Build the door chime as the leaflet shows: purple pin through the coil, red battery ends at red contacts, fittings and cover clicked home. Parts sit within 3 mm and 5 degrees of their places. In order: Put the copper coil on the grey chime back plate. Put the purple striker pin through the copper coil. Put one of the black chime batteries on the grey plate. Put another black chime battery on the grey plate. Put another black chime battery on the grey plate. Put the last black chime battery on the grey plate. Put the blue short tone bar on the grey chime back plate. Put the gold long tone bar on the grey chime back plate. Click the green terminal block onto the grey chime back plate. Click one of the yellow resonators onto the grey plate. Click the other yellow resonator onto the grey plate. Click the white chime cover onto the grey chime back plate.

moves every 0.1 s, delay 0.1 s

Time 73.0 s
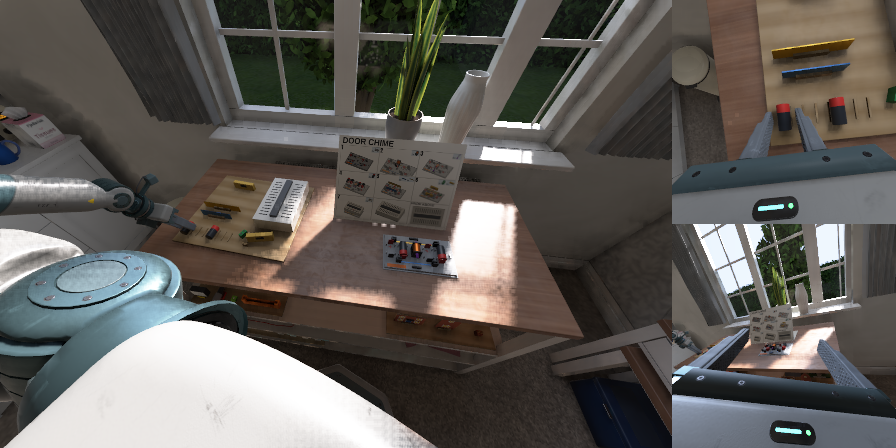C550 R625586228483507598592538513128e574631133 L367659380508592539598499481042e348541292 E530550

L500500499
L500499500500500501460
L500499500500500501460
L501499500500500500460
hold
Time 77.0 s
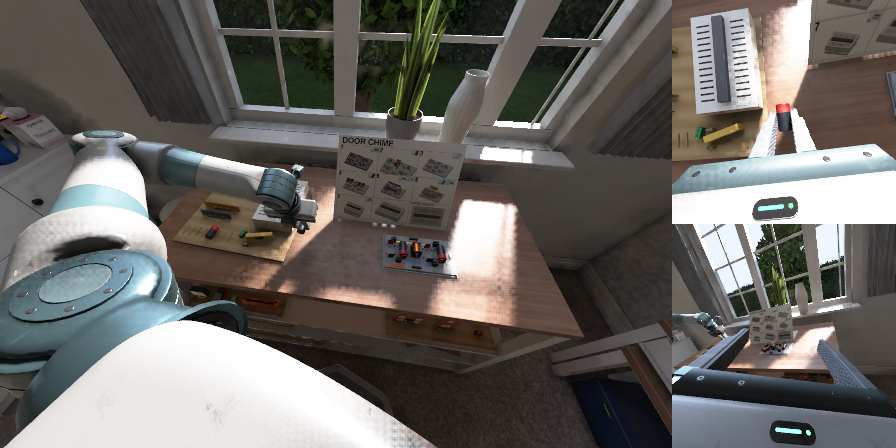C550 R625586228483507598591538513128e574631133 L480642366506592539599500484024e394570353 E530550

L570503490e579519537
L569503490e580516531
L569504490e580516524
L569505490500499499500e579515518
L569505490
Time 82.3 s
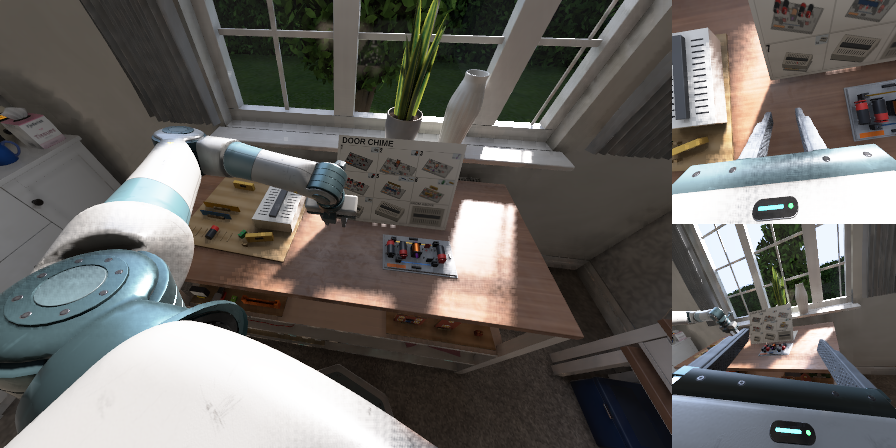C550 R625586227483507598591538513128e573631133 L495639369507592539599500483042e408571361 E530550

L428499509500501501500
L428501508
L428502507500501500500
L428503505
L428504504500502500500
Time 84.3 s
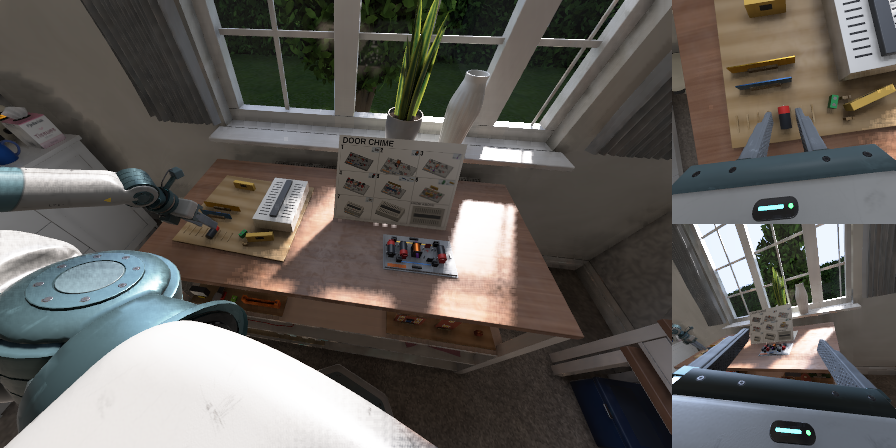C550 R625586228483507598592538513128e574631133 L390650375509593537597500478042e348540290 E530550

hold
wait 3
L503499500
hold
hold
hold
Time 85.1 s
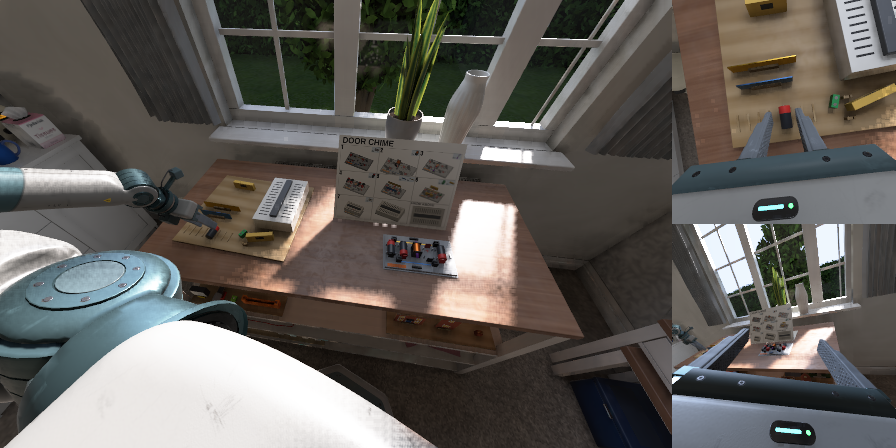C550 R625586228483507598592538513128e574631133 L391650375508593537597500478042e348540291 E530550

hold
L501506499
L501513499500501500500
L501520500
L500523500
L500520500
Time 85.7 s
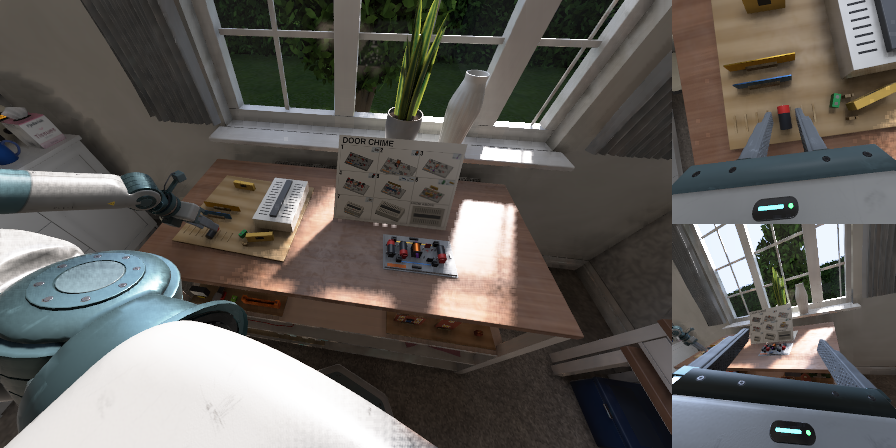C550 R625586228483507598592538513128e574631133 L391656375509593537597500477042e349542294 E530550

L500515499
L500508499
hold
hold
L501499500500500500460
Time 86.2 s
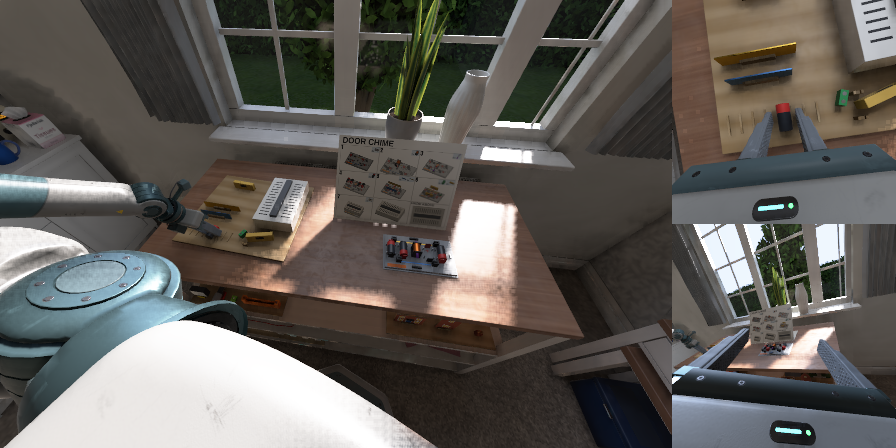C550 R625586228483507598592538513128e574631133 L391660375509593537597500477042e349543296 E530550

L501499500500500500460
L500499500500500500463
L500499500
L500498500
L500494500
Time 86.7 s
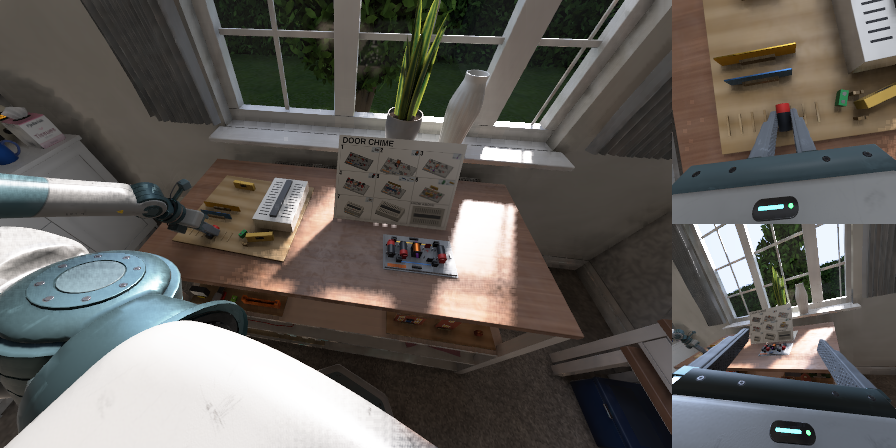C550 R625586228483507598592538513128e574631133 L391660375509593536597500477025e349543296 E530550

L500488500
L501480499
L501473499
L500472499
L501476499
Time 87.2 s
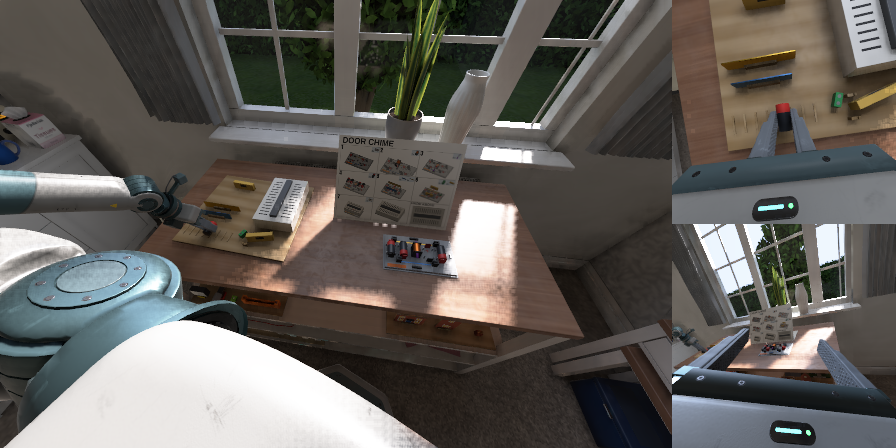C550 R625586228483507598592538513128e574631133 L391651375509593536597500477024e348540292 E530550

L501485499
hold
hold
hold
L501492500
L504483500
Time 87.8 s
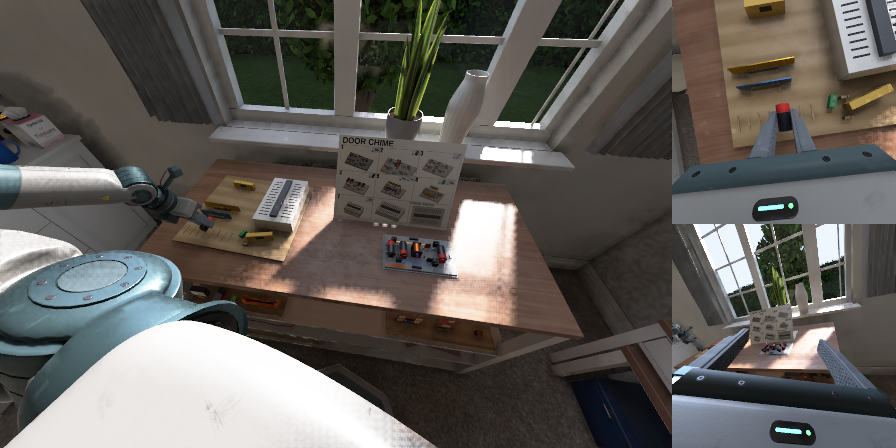C550 R625586228483507598592538513128e574631133 L391648375509593536597500477024e348539290 E530550

L517473500e498500493
L532469499500499500500
L549472499
L560479499
L568485499
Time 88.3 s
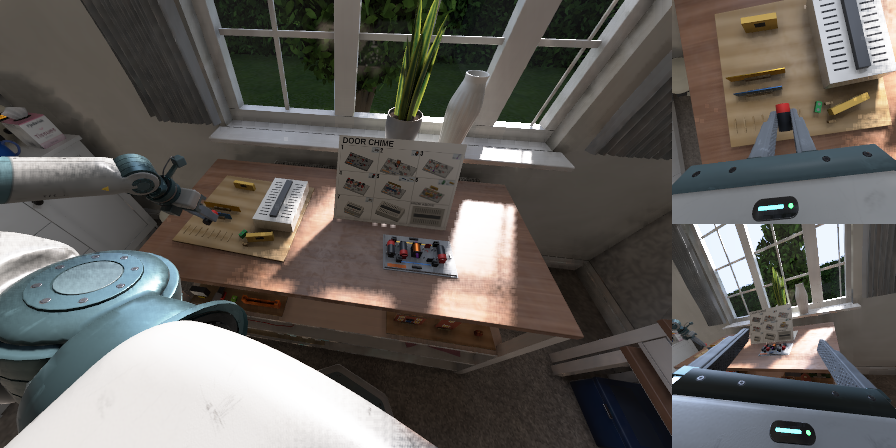C550 R625586228483507598592538513128e574631133 L402638375508593537598500478024e348541292 E530550

L570488499500499500500
L571488499
L571488499
L571488498500499500500
L571489497
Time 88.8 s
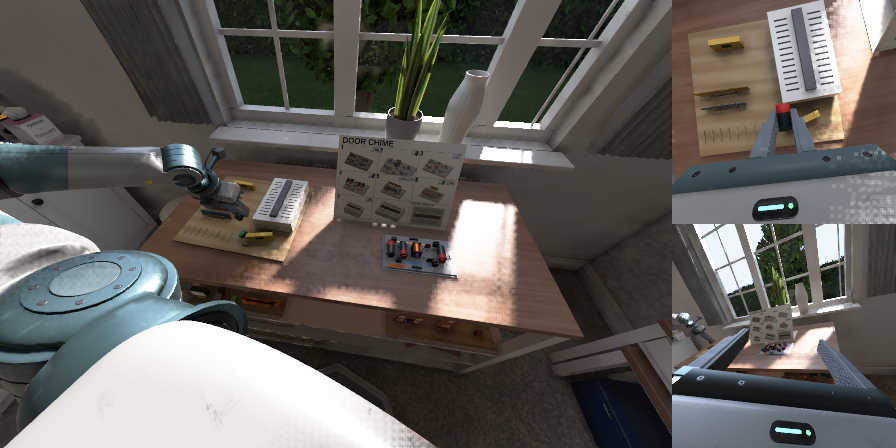C550 R625586228483507598592538513128e574631133 L431633374508593537598500479024e356550313 E530550

L572490497500499500500
L572492496
L572495495e553526564
L571497493500499500500
L571499492
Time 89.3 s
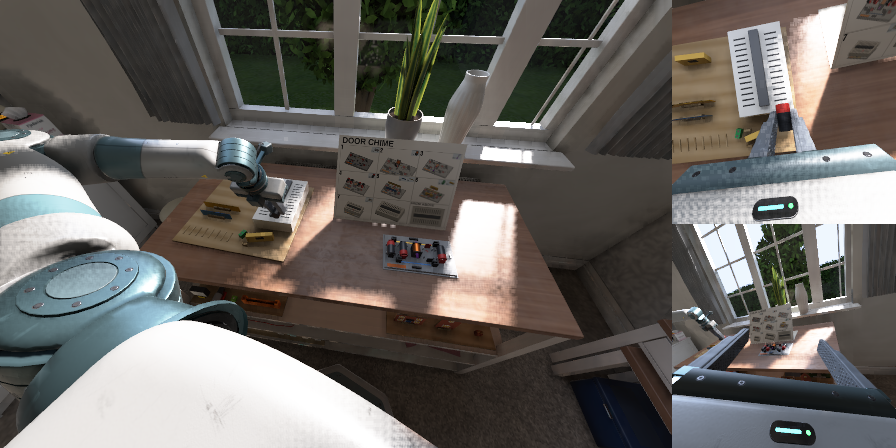C550 R625586228483507598591538513128e574631133 L461630373507593537598500480024e376562340 E530550

L571501491
L571502491501499499500e574522548
L571503490e577519543
L570505489
L570507488
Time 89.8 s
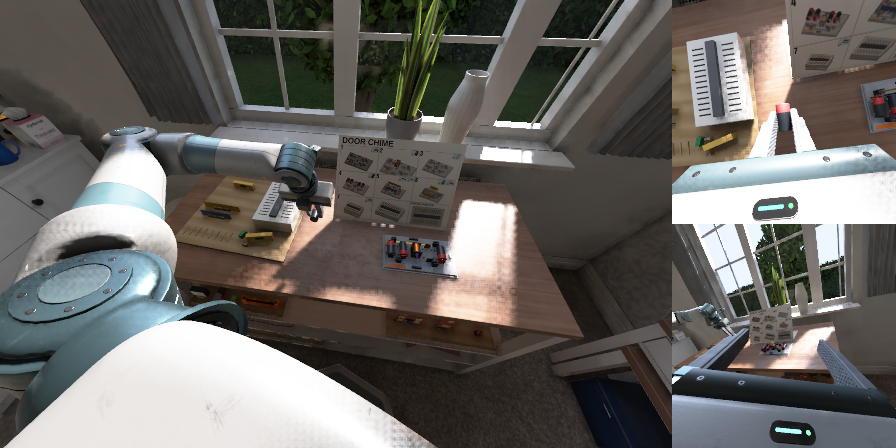C550 R625586228483507598591538513128e573631133 L491631369507593537598500482024e407571360 E530550

L569508488500499500500
L569509487e580515519
L569510487
L569510487500499499500
L569511486
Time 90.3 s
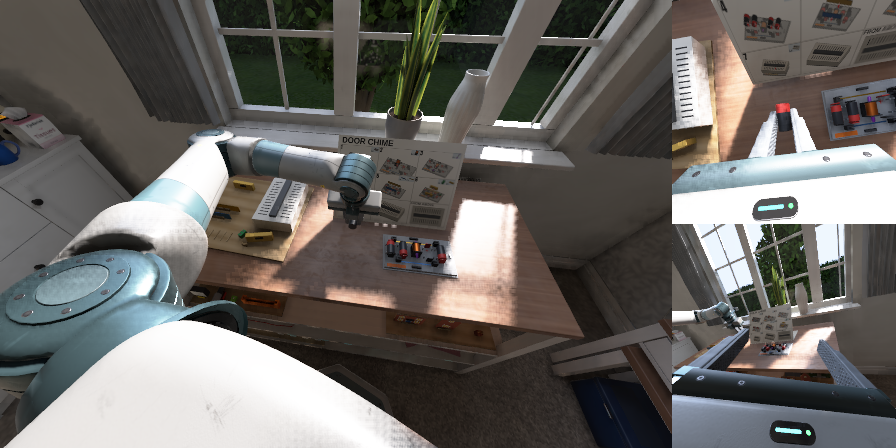C550 R625586227483507598591538513128e573631132 L520635365506593537599501483024e440578368 E530550

L568512485
L568513485501499499500
L568514485e570511490
L567514485e569509486
L566514485e566507483
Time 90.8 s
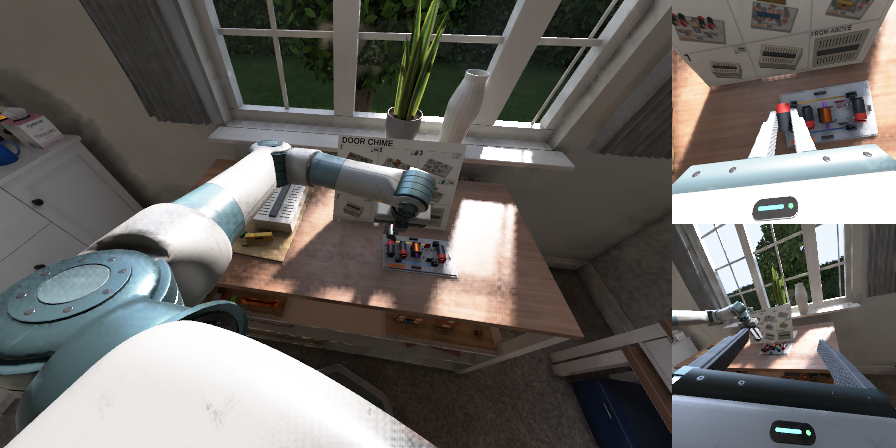C550 R625586227483507598591538513128e573631133 L552642358505593537599501485024e470583365 E530550

L562514486500499499500
L556514487
L546511490
L535508492
L521504495
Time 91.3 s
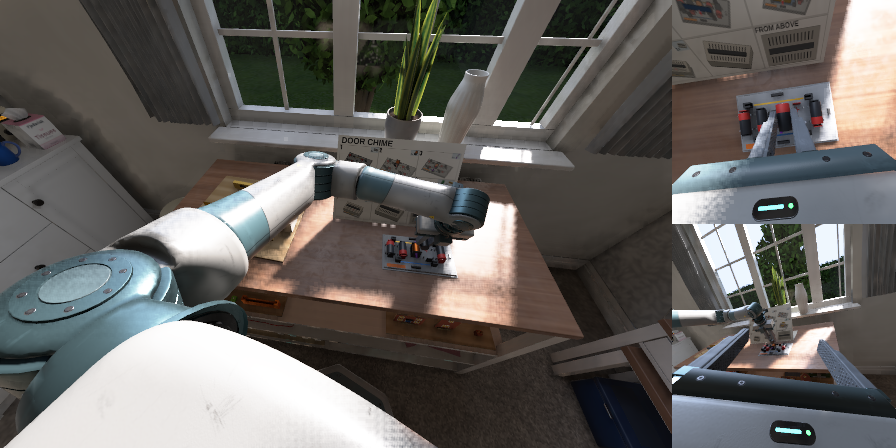C550 R624586227483507598591538513128e572631133 L575648353505593537599501486024e492586357 E530550

hold
hold
hold
hold
hold
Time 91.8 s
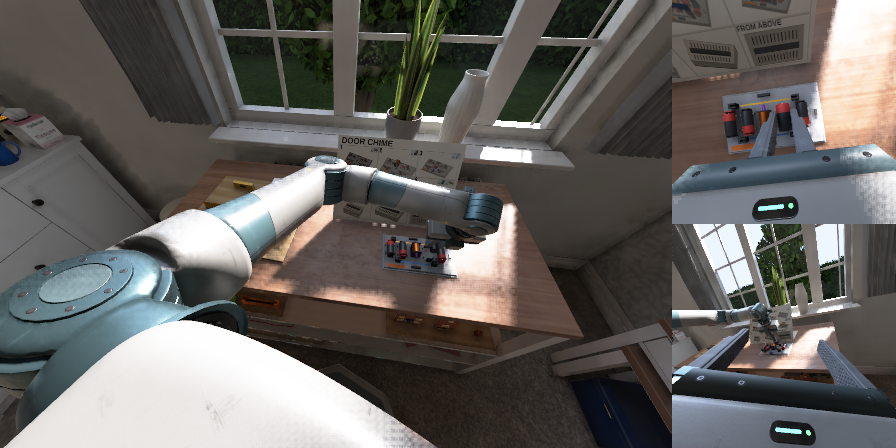C550 R624586227483507598591538513128e573631133 L578648352506593537599500486024e494587356 E530550

L498499500
L497499500
hold
hold
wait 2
L499504500
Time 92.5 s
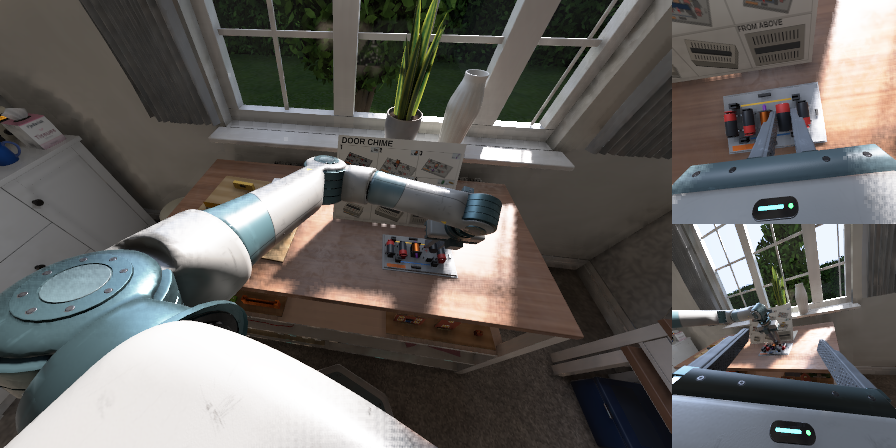C550 R624586227483507598591538513128e573631133 L577649353505593537599500486024e494587357 E530550

L499510500
L499516499
L499519499
L499519499
L498517500
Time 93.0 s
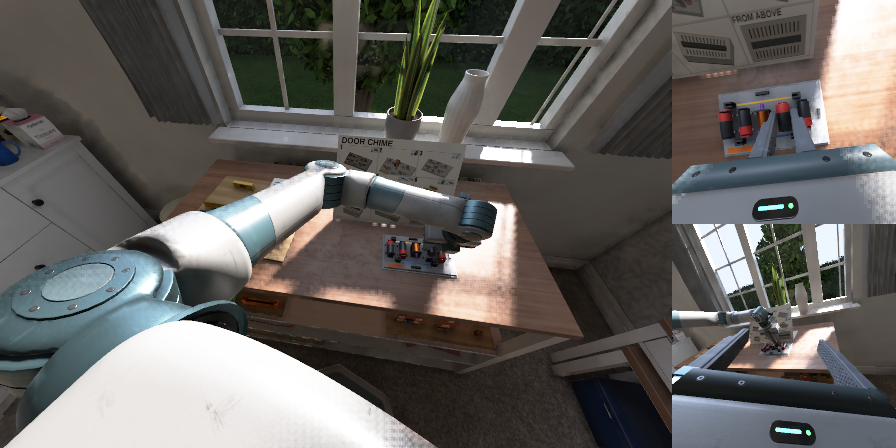C550 R624586227483507598591538513128e573631133 L577656352505593537599500486024e493590355 E530550

L499514500
L499511500
L499507500
hold
hold
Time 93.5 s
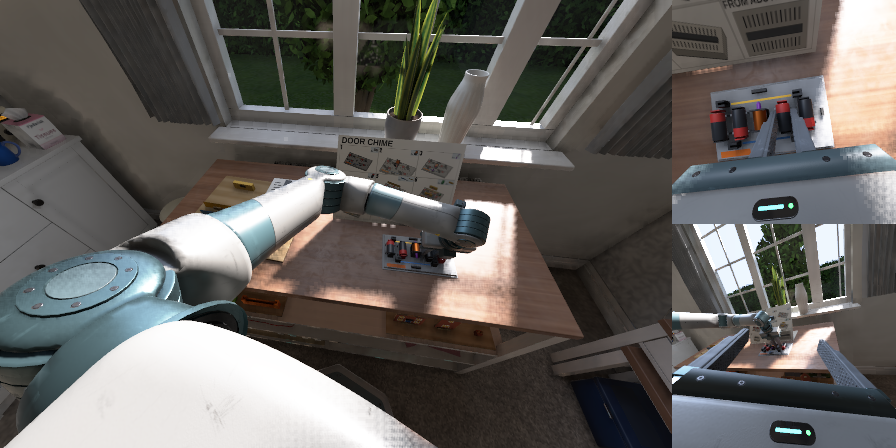C550 R624586227483507598591538513128e573631133 L577660353505593537599500486024e493593354 E530550

hold
L498500499500500500514
L498500499500500500505
hold
hold
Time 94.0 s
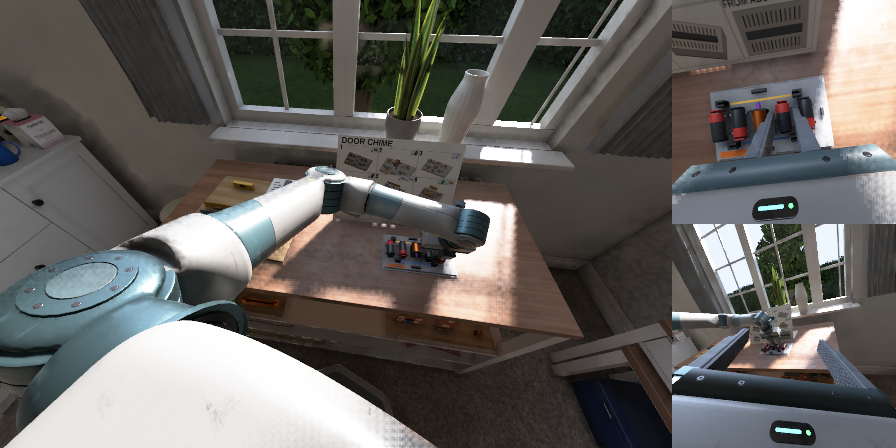C550 R624586227483507598591538513128e572631133 L577660352505593537599500486029e493593354 E530550

L499494500
L499487500
L499475500
L496464501500499500500
L485460503499497500500
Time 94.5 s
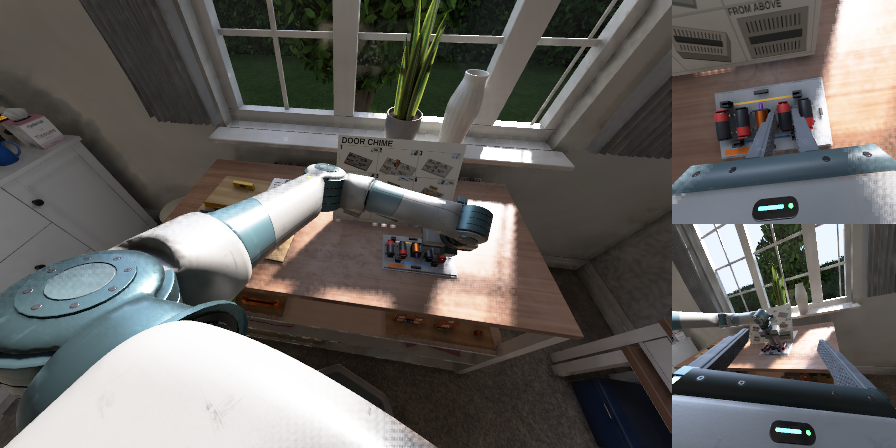C550 R624586227483507598591538513128e573631133 L577654353505593537599500486029e493590356 E530550

L467464507498493500500e479481516
L449474511497489500500e464476522
L437482514497486499500e452476524
L431487515497485499493e444478523
L429489515497484500500e443477520
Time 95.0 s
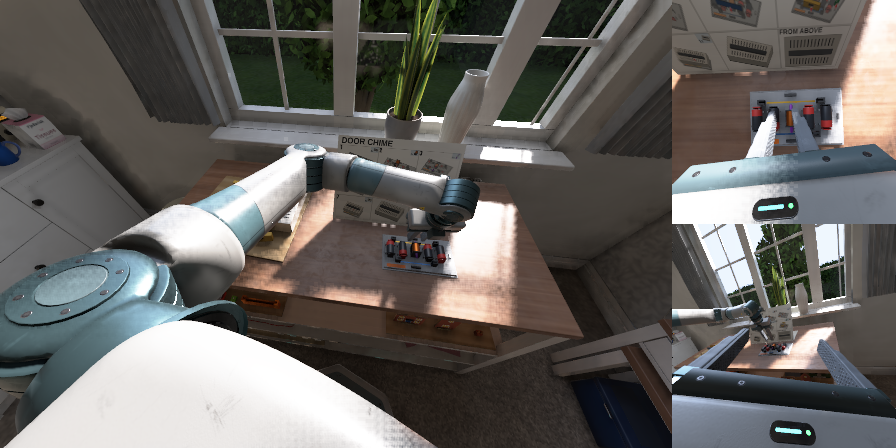C550 R624586227483507598591538513128e573631133 L558642357502594535600498500022e478580364 E530550

L428490515497484500500e442475517
L428490515497484501500e440479513
L428491514496483501500e436487509
L428492515497483501500e436493504
L428493515497483500500e435493500
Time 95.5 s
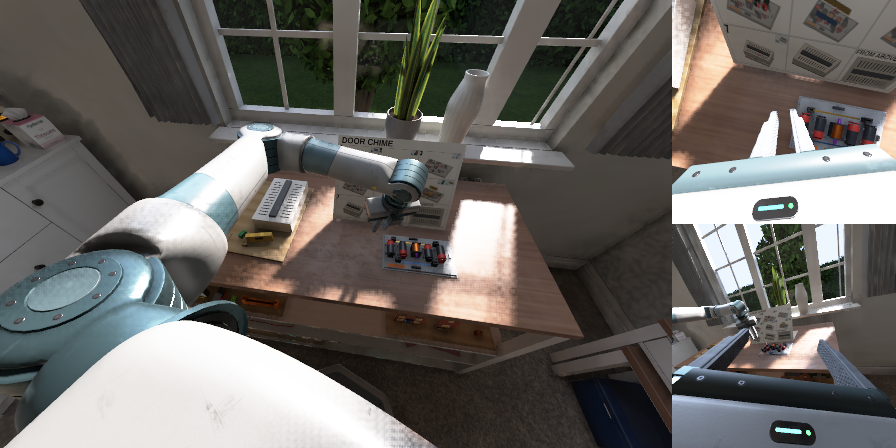C550 R625586227483507598591538513128e573631133 L529638364494595530597498524022e452573370 E530550

L427495515498484501500
L428496515498484501500
L428497515498484501500
L428499515499483501500
L428500515499483501500
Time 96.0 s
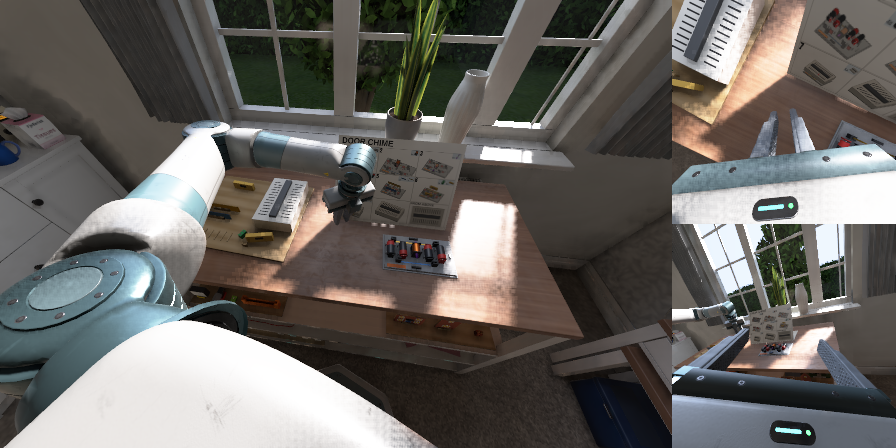C550 R625586227483507598591538513128e573631133 L496637371487596525588500548022e424571366 E530550

L429501515499484502500e438492480
L429502515499484502500e442489478
L429503515500484502500e443490475
L429504515501484502500e446490473
L429505515501484502500
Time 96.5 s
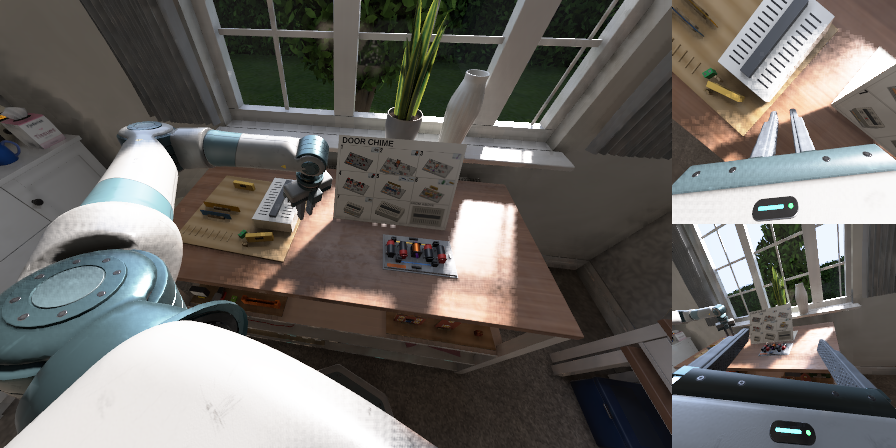C550 R625586227483507598591538513128e573631133 L469638377480596521576502565022e398567357 E530550

L429506515501484502500
L429506514501484502500
L429507514501484502500
L430507514501484502500
L430508515501484503500
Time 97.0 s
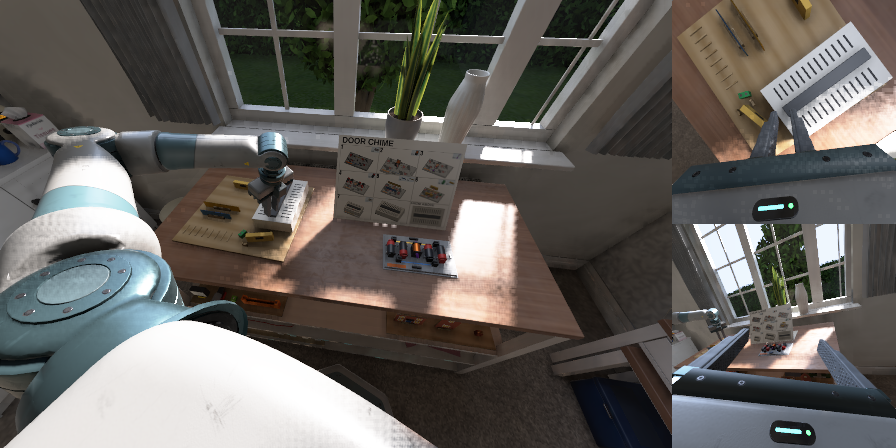C550 R625586228483507598591538513128e574631133 L437642384472595516556503583022e379563344 E530550

L430508515502484503500
L430509514502484503500
L430509514503485503500
L430509514503485503500
L432509514503485503500
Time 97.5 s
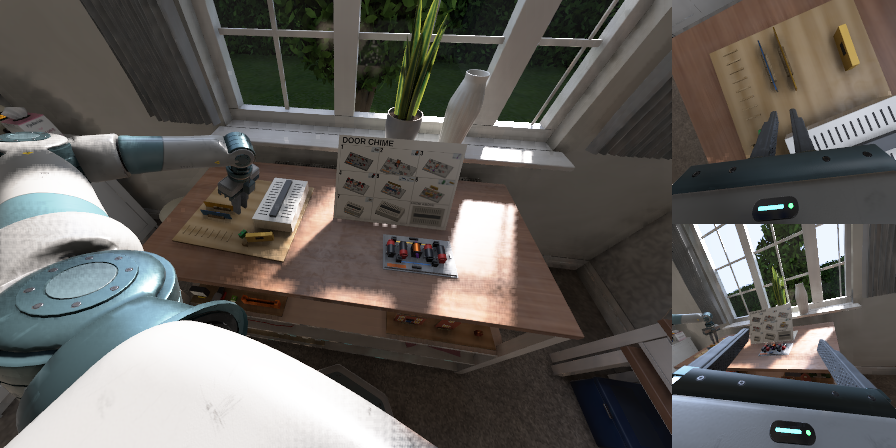C550 R625586228483507598591538513128e574631133 L410646390466593511538502592022e369560333 E530550

L437508513503486503500
L446507511503488503500
L457505508502491503500
L471504505502494502500
hold
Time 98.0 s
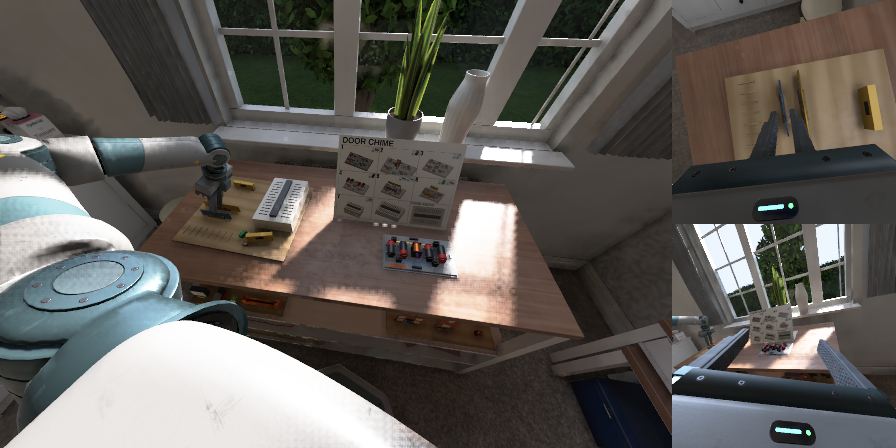C550 R625586228483507598591538513128e574631133 L389649395461592508522501598022e365558328 E530550

L494500501
hold
hold
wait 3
L502498498
hold
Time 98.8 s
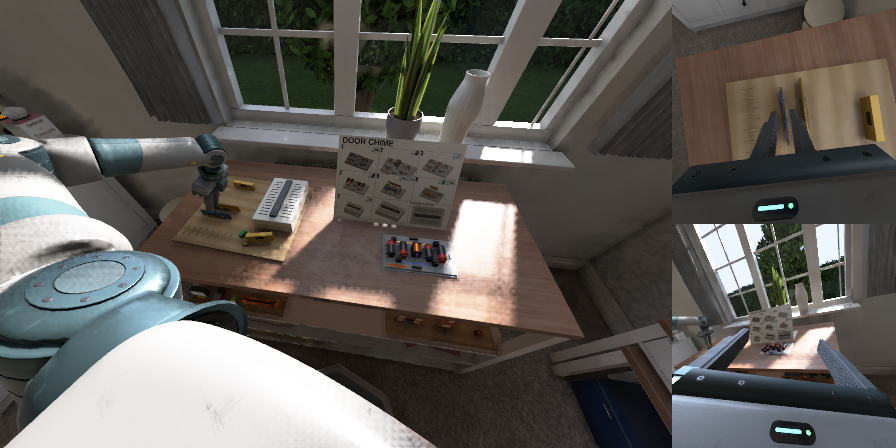C550 R625586228483507598591538513128e574631133 L387650396461592508521500598022e365558327 E530550

hold
hold
hold
L500504500
L500509500
L500514499
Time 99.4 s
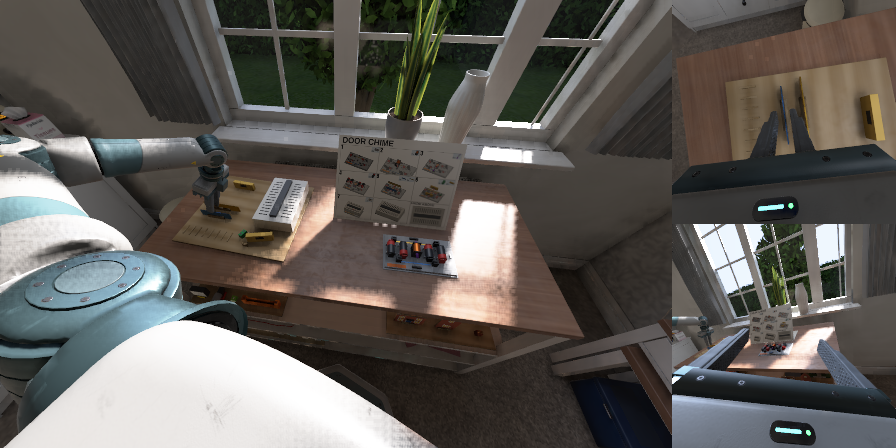C550 R625586228483507598591538513128e574631133 L387651396461592508521500598022e365558328 E530550

L500515499
L500514499
L500510499
L500506499
hold
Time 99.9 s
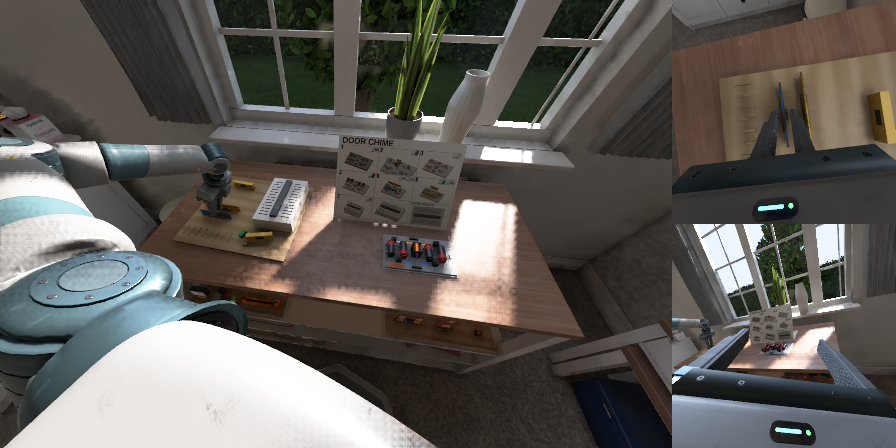C550 R625586228483507598591538513128e574631133 L387656395461592508521500598022e366560329 E530550

hold
L500499499500500500478
hold
hold
hold
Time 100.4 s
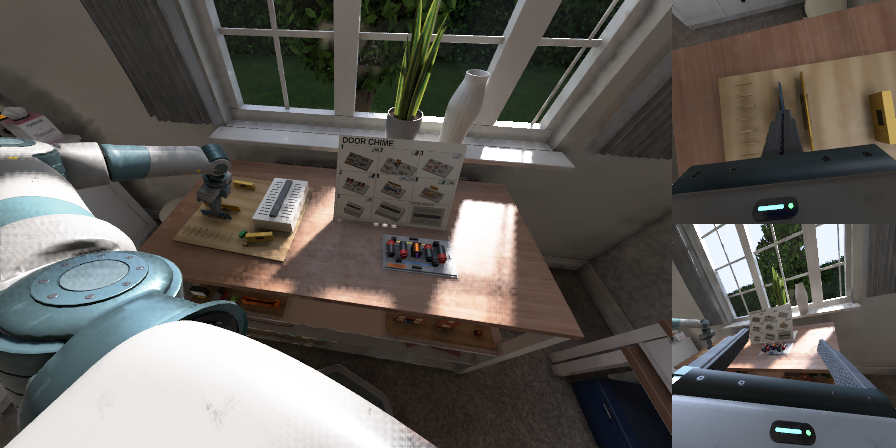C550 R625586228483507598591538513128e574631133 L387657396461592508521500598002e366560329 E530550

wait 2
L500494499
L500488499
L500478499
L501472499
L501472499
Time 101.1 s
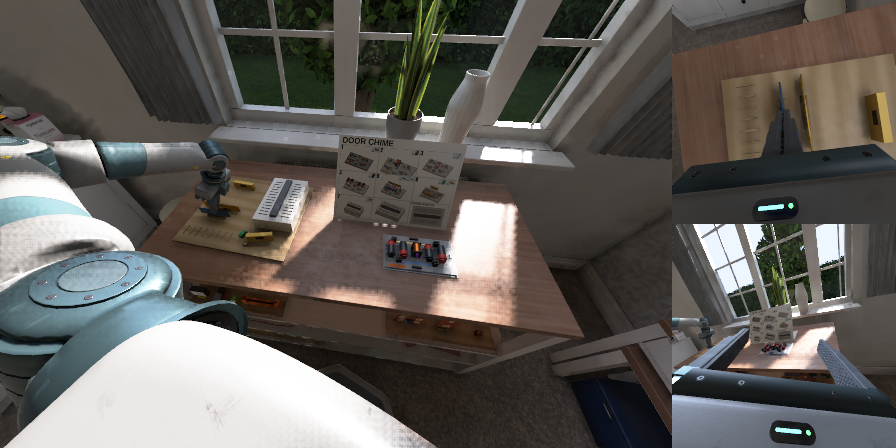C550 R625586228483507598591538513128e574631133 L387650395461592508521500598002e365559328 E530550

L500476499
L500485499
L500492499
hold
hold
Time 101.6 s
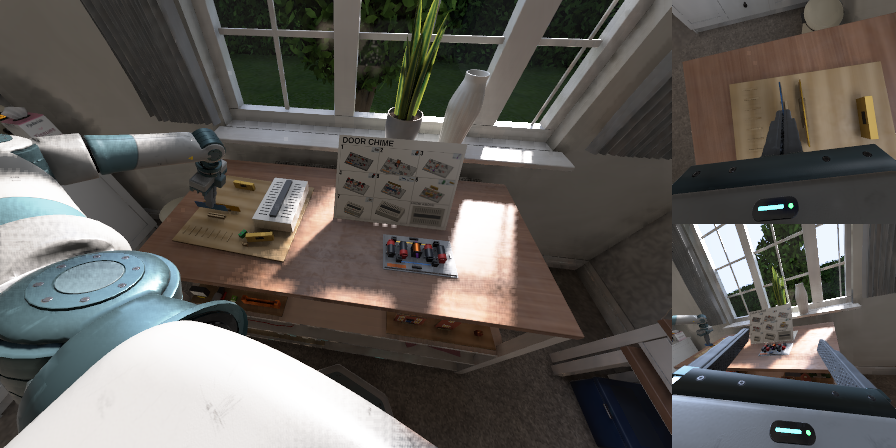C550 R625586228483507598591538513128e574631133 L387645395461592508521500598002e364557327 E530550

hold
L501491499
L504482498499502500500
L516473494497507499500
L531469490494514497500
L549472485490522496500
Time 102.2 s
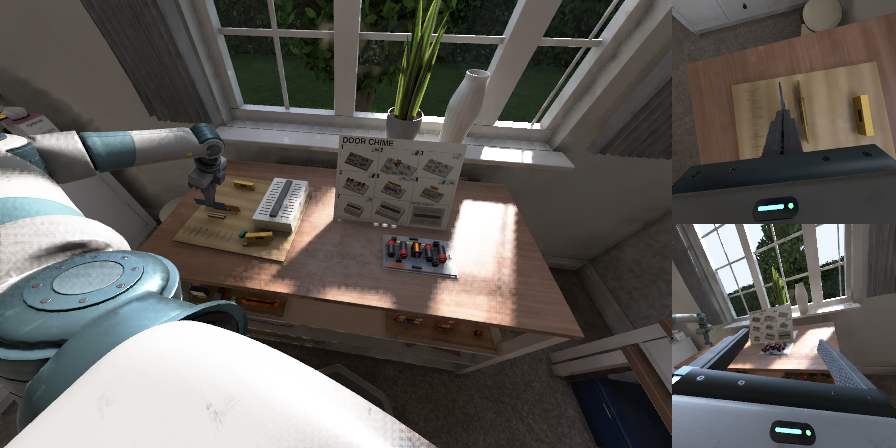C550 R625586228483507598592538513128e574631133 L392638394463592508528503596002e364556326 E530550

L561479482488528494500
L569485480487532494500
L570488479488533493500e514503520
L571488478489534493500e517502521
L571487478489534492500
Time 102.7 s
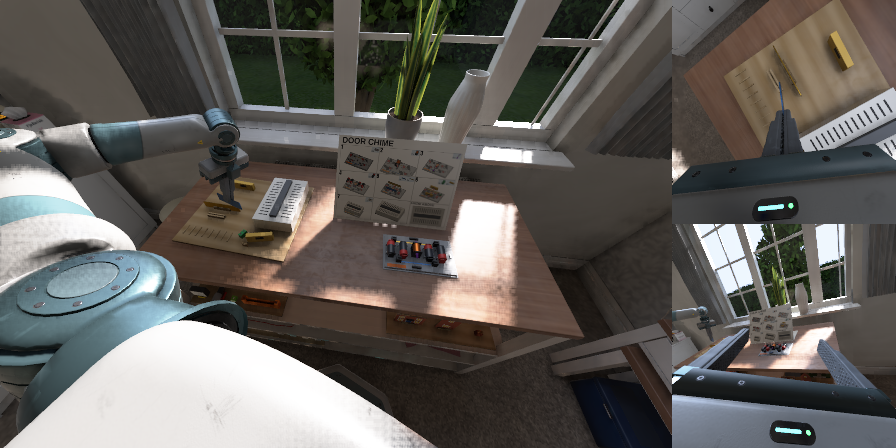C550 R625586228483507598591538513128e574631133 L419632387474596507567513573002e368557333 E530550

L572488478490534492500
L572490478491534492500
L572493478492535492500
L572495478493535492500
L572498478494535491500e533507528
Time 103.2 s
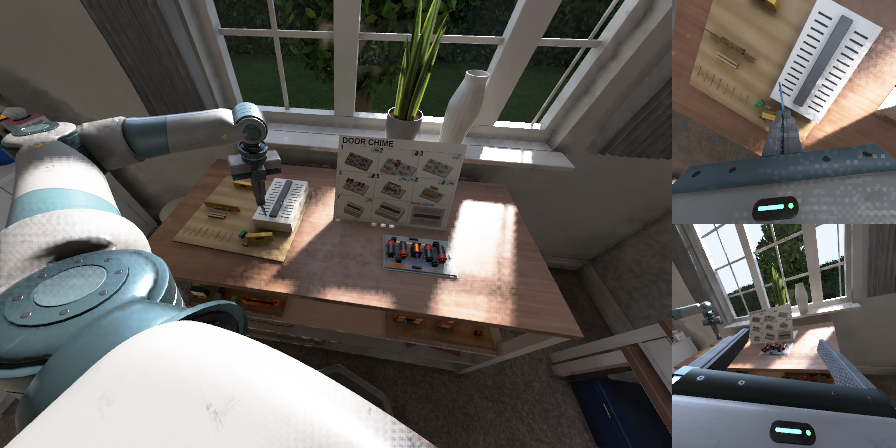C550 R625586228483507598591538513128e574631133 L446628379486599504593512534002e379561344 E530550

L572499478495535491500e533508527
L571501479497536491500e537507527
L571503478497536491500
L571505478498535491500
L572506478499535490500
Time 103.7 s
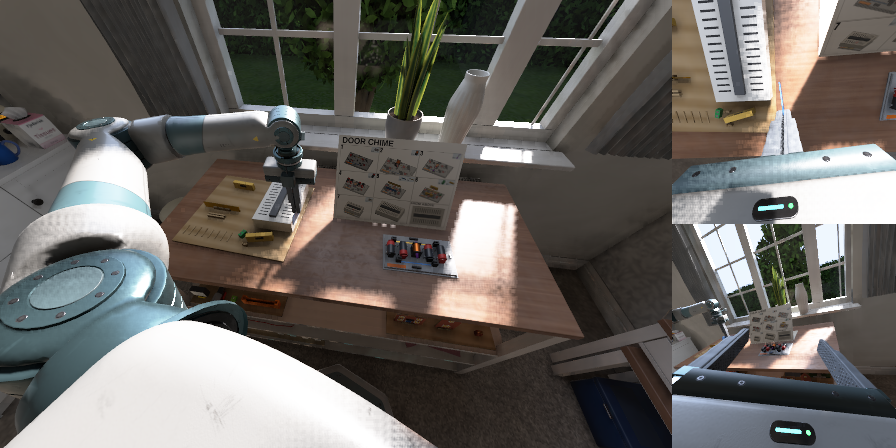C550 R625586228483507598591538513128e574631133 L479629369501600501597500477002e395564355 E530550

L571507479501535490500
L571508479501535490500
L571509479502535490500e547513519
L571510479503535489500
L571511479504534489500
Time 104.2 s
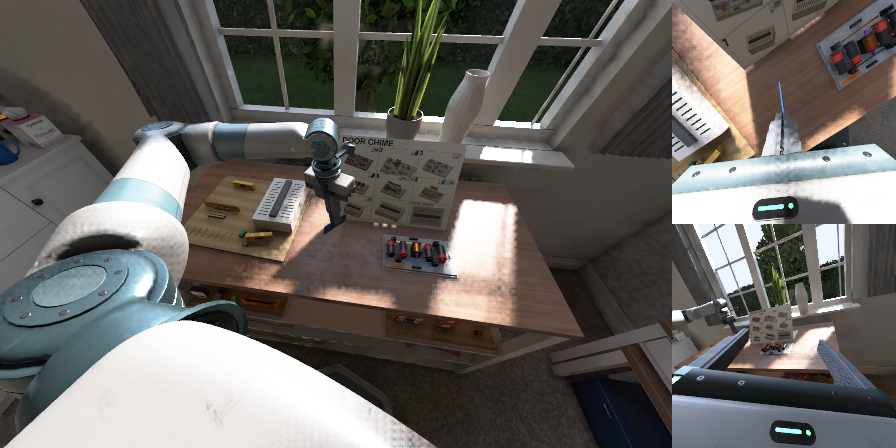C550 R625586227483507598591538513128e573631132 L510633360514599499572489432002e415570364 E530550

L570511479505534489500
L569513479506534489500
L569514479507534489500
L569514479508533489500e551516504
L569514480509532489500e551515502
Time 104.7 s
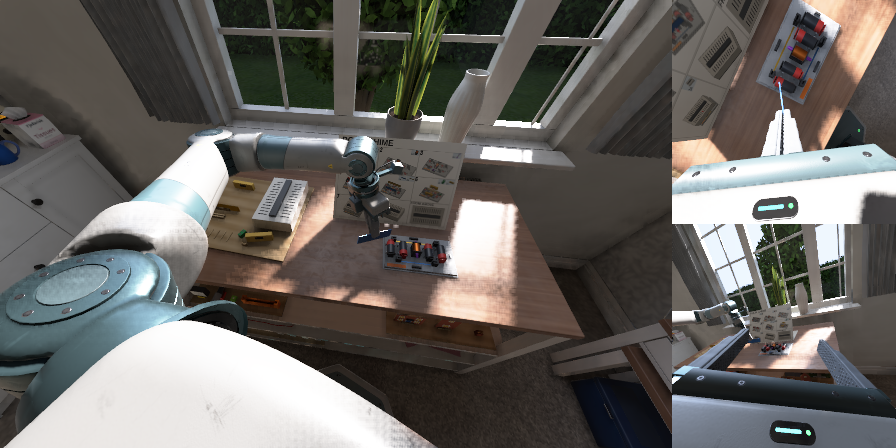C550 R625586227483507598591538513128e573630132 L536638352527596496533487407002e437578368 E530550

L565513480509530489500e548514500
L559513482509528490500e543514498
L548510486508522491500e535512497
L536508490507517493500e526509497
L521505494504510495500
